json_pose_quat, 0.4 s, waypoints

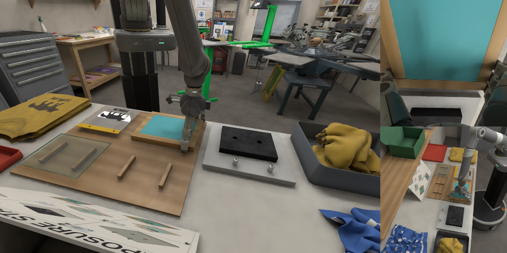R 539 95 21, 0 1 -100, -79 61 1, 152, tips 0 -115 160, 30 108 166, 0 108 166, -30 108 166. Base. Camera 1049 -157 435, -75 36 -56, 41 91 4
{"arm": {"position": [0.539, 0.095, 0.021], "rotation": [0.000, 0.442, -0.897, -0.004], "gripper": 0.152, "thumb": [0.000, -0.115, 0.160], "index": [0.030, 0.108, 0.166], "middle": [0.000, 0.108, 0.166], "ring": [-0.030, 0.108, 0.166]}, "base": [0.000, 0.000, 0.000]}

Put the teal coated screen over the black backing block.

{"arm": {"position": [0.540, 0.092, 0.022], "rotation": [-0.001, 0.442, -0.897, -0.005], "thumb": [0.000, -0.093, 0.171], "index": [0.030, 0.096, 0.172], "middle": [0.000, 0.097, 0.172], "ring": [-0.030, 0.093, 0.174]}}
